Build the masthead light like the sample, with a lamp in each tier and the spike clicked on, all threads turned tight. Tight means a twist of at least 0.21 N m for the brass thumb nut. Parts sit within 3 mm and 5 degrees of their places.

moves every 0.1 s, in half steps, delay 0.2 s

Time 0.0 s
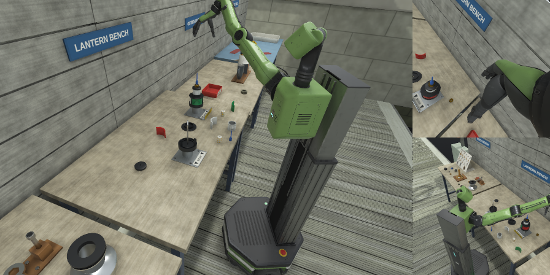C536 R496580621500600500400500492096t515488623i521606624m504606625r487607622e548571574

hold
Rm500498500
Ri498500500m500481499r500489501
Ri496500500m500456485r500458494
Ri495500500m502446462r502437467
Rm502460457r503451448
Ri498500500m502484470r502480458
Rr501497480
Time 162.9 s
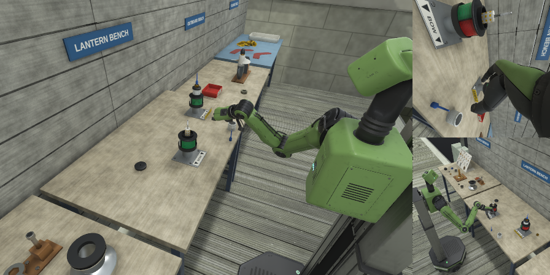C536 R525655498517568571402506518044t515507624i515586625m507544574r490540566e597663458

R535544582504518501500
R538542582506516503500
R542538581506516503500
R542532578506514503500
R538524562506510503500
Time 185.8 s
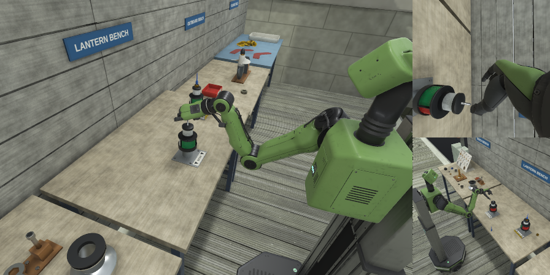C536 R480632460473569567405493468047t515504624i515588625m506544574r490540565e552657432

R465434508488508519500
R476452505492506514500
R487476502
hold
R500500500500500500500
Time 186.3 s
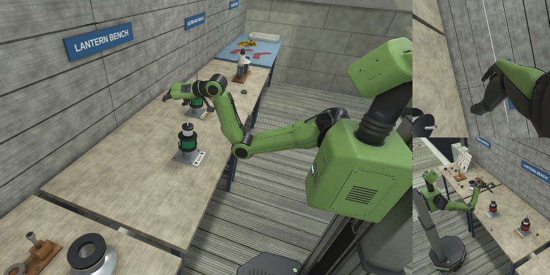C536 R467612462465572560407471480047t515504624i515588625m506544574r490540566e542645434

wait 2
B500500503
B500500510
B500500518
B500500525
R498500496 B500500531
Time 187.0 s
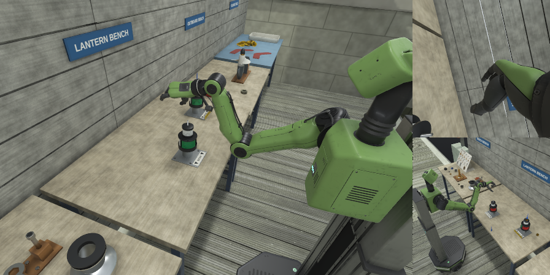C536 R465611460463572559407470478047t515504624i515588625m506544574r490540566e541644433

B500500537
B500500543
B500500549
R499500499 B500500555
B500500560
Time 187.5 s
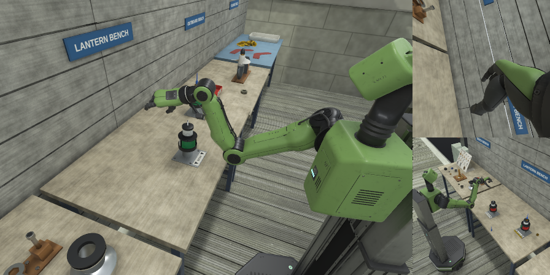C536 R453611438455572554411470466047t515504624i515588625m506544574r490540566e533644423

R500498497 B500500565
R500498497 B500500569
B500500573
R500500497500500500500 B500500576
B500500579
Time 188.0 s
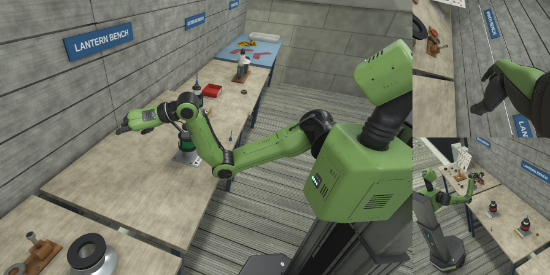C536 R439611402445572543420470447047t515504624i515588625m506544574r490540566e520644403

B500500581
B500500583
B500500584
B500500585
B500500584
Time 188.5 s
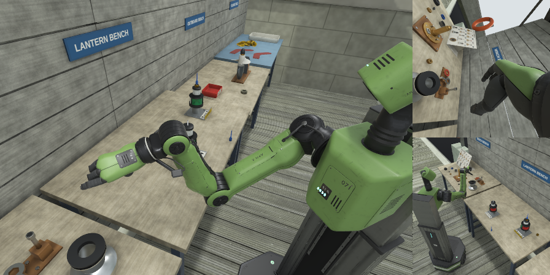C536 R435611342434572522442470424047t515504624i515588625m506544574r490540566e511644373

B500500584
B500500582
B500500580
B500500578
B500500575
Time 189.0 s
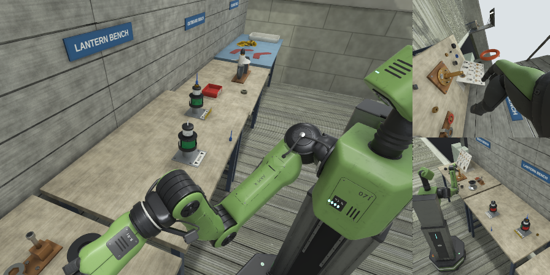C536 R450611287430572500469470410047t515504624i515588625m506544574r490540566e512644340

B500500572
B500500567
B500500562
B500500557
R499500501 B500500553
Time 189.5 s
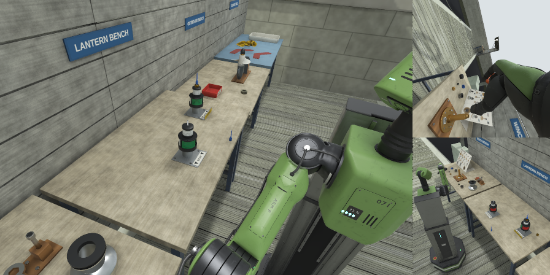C536 R473611249432572483492470405047t515504624i515588625m506544574r490540566e522644313

B500500547
B500500541
B500500534
B500500527
B500500521
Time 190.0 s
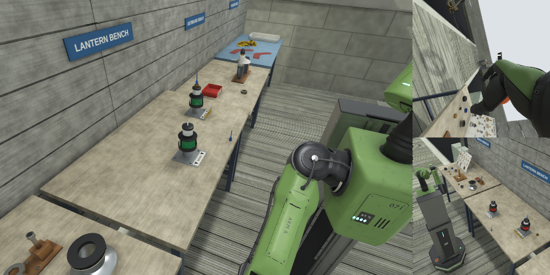C536 R498611222437572470511470405047t515504624i515588625m506544574r490540566e532644296

R500500503 B500500514
B500500507
R499500501 B498500502
B493500500
B487500499
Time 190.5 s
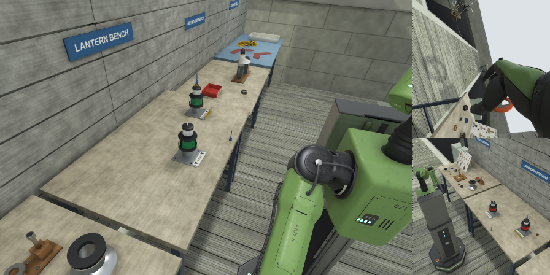C536 R506611216439572466517470406047t515504624i515588625m506544574r490540566e537644291

R502496504 B480500499
B473500500
B466500500
B461500500
B455500500
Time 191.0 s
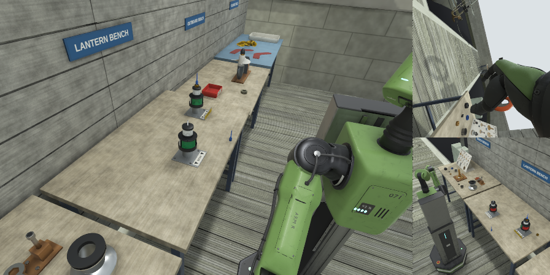C536 R509611226439572466516470406047t515504624i515588625m506544574r490540566e539644299

B450500500
B445500500
B441500500
B437500500
B435500500
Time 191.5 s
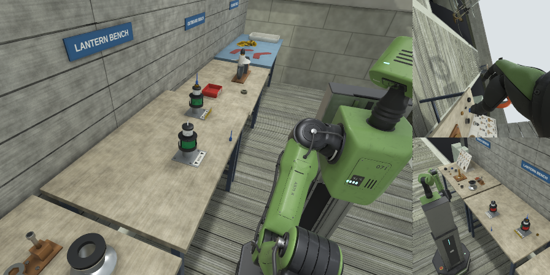C536 R516611251439572466516470406047t515504624i515588625m506544574r490540566e547644323

B432500500
B429500500
B428500500
B428500500
B428500500
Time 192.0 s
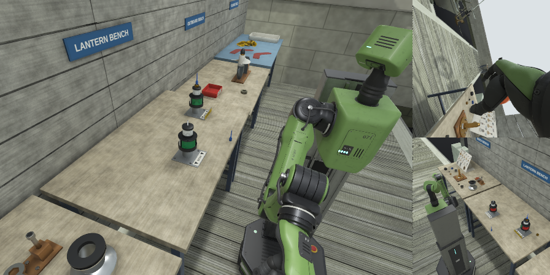C536 R527611287439572466516470406047t515504624i515588625m506544574r490540566e557644358

R500500497500500500500 B428500500
R500500500 B429500500
B431500500
B434500500
B437500500
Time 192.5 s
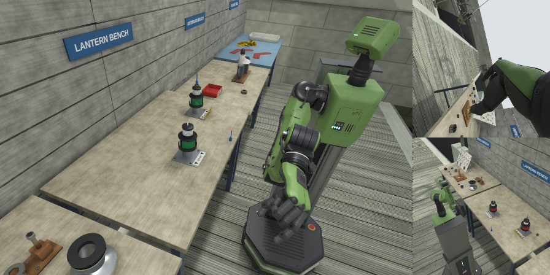C536 R538611325439571466517470406047t515504624i515588625m506544574r490540566e568644395

B440500500
B444500500
B449500500
B454500500
B460500500
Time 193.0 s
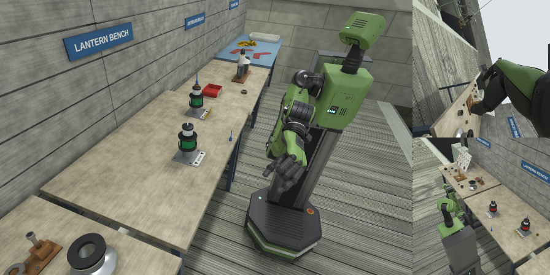C536 R547611354439571466517470406047t515504624i515588625m506544574r490540566e578644428

B466500500
B472500500
B478500500
B485500500
B492500500
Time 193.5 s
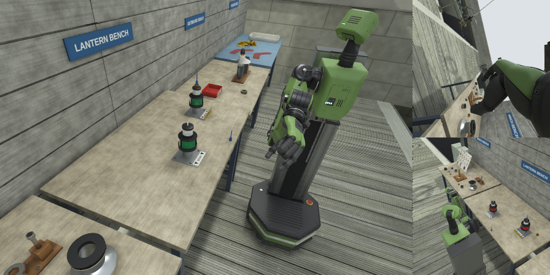C536 R553611375439571466516470406047t515504624i515588625m506544574r490540566e584644448

B498500499
B500500494
B501500487
B500500479
B500500472
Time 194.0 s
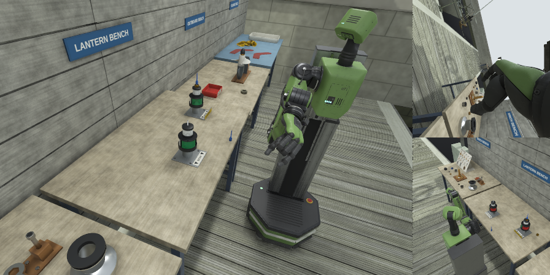C536 R553611378438572467515470406047t515504624i515588625m506544574r490540566e585644452

R499500501 B500500465
B500500458
B500500452
B500500447
R500498503 B500500442
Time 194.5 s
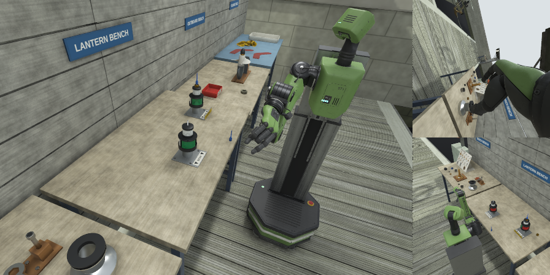C536 R538611391435571474505470405047t515504624i515588625m506544574r490540566e577644461

B500500436
B500500431
R499500501 B500500428
B500500425
B500500421
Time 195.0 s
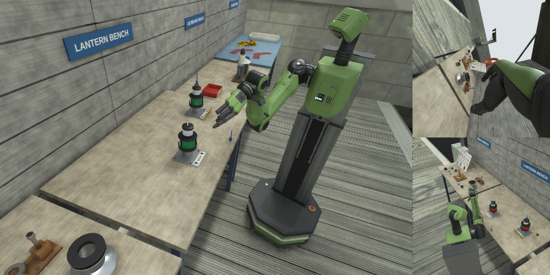C536 R509611427431571491481470407047t515504624i515588625m506544574r490540566e566644482

R501500501500500500500 B500500419
B500500418
B500500416
B500500415
B500500416
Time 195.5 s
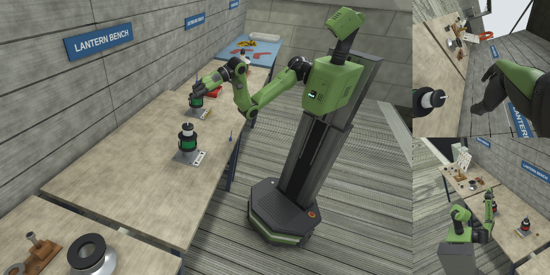C536 R488611478431572513453470417047t515504624i515588625m506544574r490540566e559644513

B500500417
B500500419
B500500421
B500500423
B500500426
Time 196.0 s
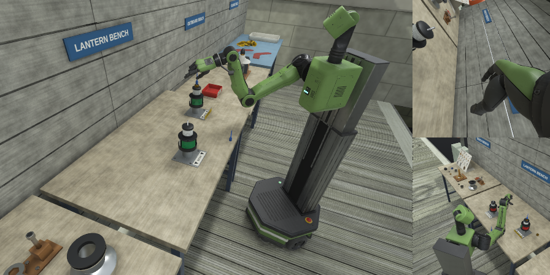C536 R483611534439572533430470435047t515504624i515588625m506544574r490540566e562644545

B500500431
B500500436
B500500441
B500500446
B500500452
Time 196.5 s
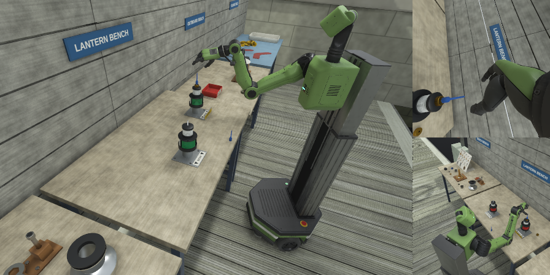C536 R493611580449572548415470456047t515504624i515588625m506544574r490540566e572644571

R499500499 B500500458
B500500464
B500500471
B500500478
R499498499 B500500486
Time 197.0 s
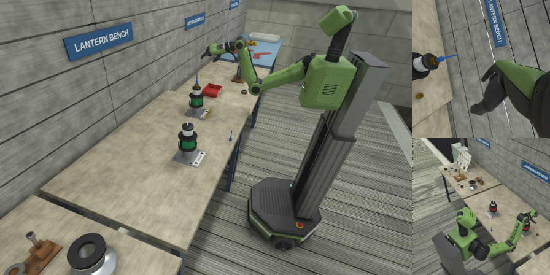C536 R505611607458572556409470470047t515504624i515588625m506544574r490540566e582644586

B500500493
R500500497
hold
hold
R497502500t500501500
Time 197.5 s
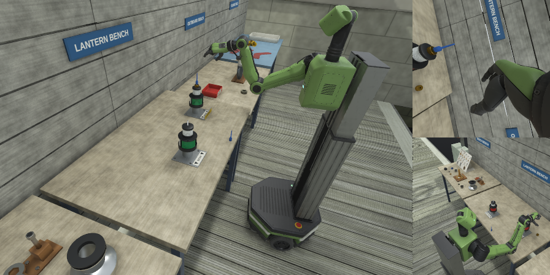C536 R508611613460572557408470474047t515504624i515588625m506544574r490540566e585644590

R482512505497500497500t500509500i500491500
R461526510496500493500t500512500i500488500
R440544515493502490500t500511500i500490500
R427560517491502489500t500504500i500497500r500500499
R426568515490502488500t500499500i500498500r499500500
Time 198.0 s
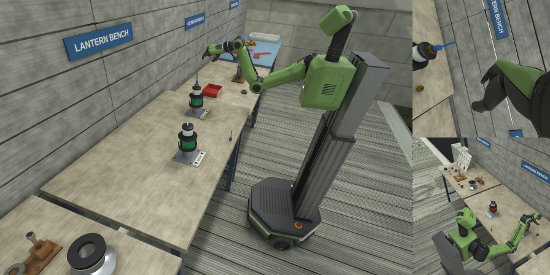C536 R503615614463574556407473475033t515513624i515579626m506544574r490540566e585643590

R431574512490502488500t500499500i500497500r499500500
R438580508490502488500t501506499i501491499m500500499r500500499
R445588503491502486500t500502500i500498500m500499500r501500500
R453590503491502486500t500501500i500503500m500500501
R462594500491502486500r500500501
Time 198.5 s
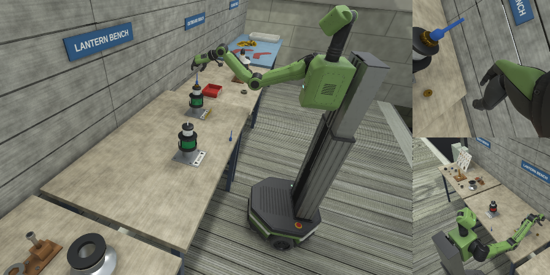C536 R485636618474584548404482479024t515518624i515571625m506544573r490540565e581637589

R472596495491502489500
R478598491491502489500
R488600486491502486500
R497596486491500486500
R502580486494500489500
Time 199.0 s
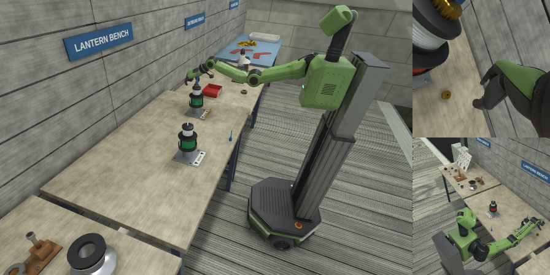C536 R477659617485590542402492481027t515518624i515576625m506544574r490540566e577631587

R505554488496500493500
R507528493
R503508497499500499500
hold
hold
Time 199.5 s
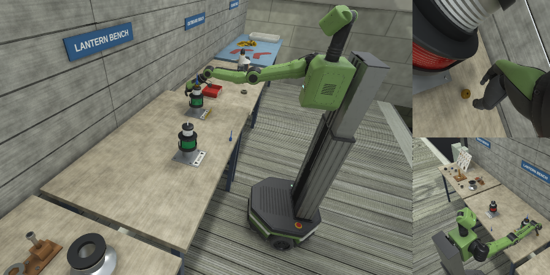C536 R478678614493593537402500482027t515518624i515576625m506544575r490540566e575627586

R512500505500502500500
R524500512500506500500
R532500513500506500500
R530498509500504500500
R519500504
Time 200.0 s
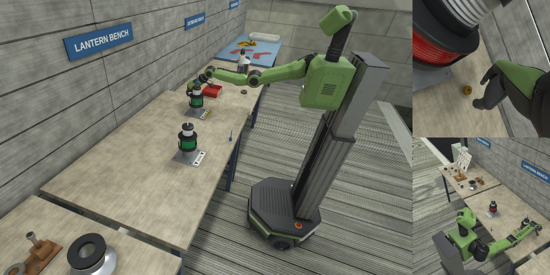C536 R481678616494593537401500485027t515518624i515576625m506544575r490540566e578632587

R507500501
hold
hold
hold
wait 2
R499500501
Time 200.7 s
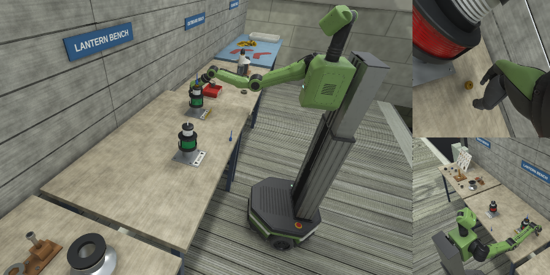C536 R485678617495593537401500486027t515518624i515576625m506544575r490540566e581639587

hold
hold
hold
B503500499
B510500500
B516500500
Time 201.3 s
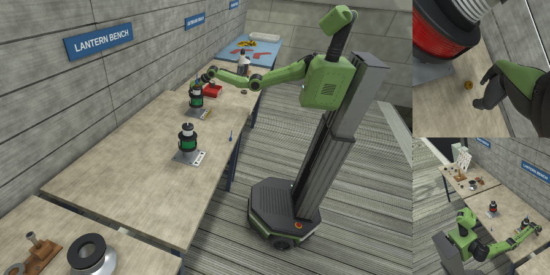C536 R485678617495593537401500486027t515518624i515576625m506544575r490540566e581638587

B513500500
B505500502
B500500507
R507490498 B499500509
hold
